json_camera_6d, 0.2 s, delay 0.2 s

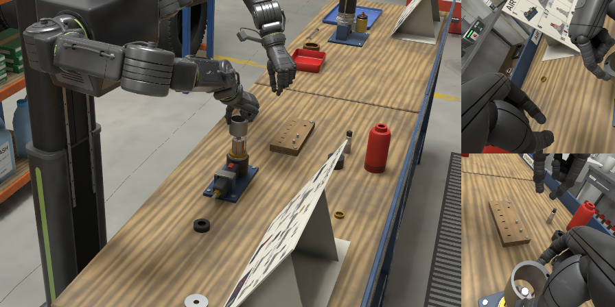R 24 -88 1694, -17 66 73, 92 -16 35, 28, tips 13 11 105, 12 65 105, 6 38 53, -9 35 47, -19 35 43. L 122 -169 1744, -4 87 49, -45 -45 77, 3, tips 12 -28 104, 13 -51 105, 5 -36 62, -8 -34 55, -18 -32 50. Base. Camera 920, 4 -87 -49
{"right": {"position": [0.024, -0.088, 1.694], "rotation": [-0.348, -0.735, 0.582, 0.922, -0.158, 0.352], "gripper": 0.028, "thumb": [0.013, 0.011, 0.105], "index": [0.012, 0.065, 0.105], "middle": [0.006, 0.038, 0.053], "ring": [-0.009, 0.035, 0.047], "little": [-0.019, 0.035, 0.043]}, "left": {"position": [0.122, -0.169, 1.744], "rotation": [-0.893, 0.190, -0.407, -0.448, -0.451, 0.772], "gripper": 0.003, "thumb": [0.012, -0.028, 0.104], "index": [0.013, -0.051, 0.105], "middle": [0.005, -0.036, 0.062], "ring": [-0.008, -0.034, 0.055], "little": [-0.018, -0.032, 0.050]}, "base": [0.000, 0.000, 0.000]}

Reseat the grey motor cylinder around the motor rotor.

{"right": {"position": [0.020, -0.097, 1.672], "rotation": [-0.342, -0.725, 0.597, 0.925, -0.149, 0.348], "gripper": 0.013, "thumb": [0.015, 0.030, 0.101], "index": [0.014, 0.046, 0.101], "middle": [0.006, 0.038, 0.053], "ring": [-0.009, 0.035, 0.047], "little": [-0.018, 0.035, 0.043]}, "left": {"position": [0.122, -0.169, 1.744], "rotation": [-0.893, 0.191, -0.407, -0.448, -0.451, 0.772], "gripper": 0.003, "thumb": [0.012, -0.028, 0.104], "index": [0.013, -0.051, 0.105], "middle": [0.005, -0.036, 0.062], "ring": [-0.008, -0.034, 0.055], "little": [-0.017, -0.032, 0.049]}, "base": [0.000, 0.000, 0.000]}
